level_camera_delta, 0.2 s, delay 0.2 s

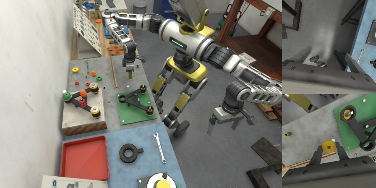R -45 725 748, 0 100 0, 8 0 -100, 43. L 374 628 318, 6 97 -25, -97 0 -23, 110. Base. Camera 836, 3 78 63, 100 -3 0

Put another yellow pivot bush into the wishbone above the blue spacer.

R544485414499515499490 L500500500 B500500500
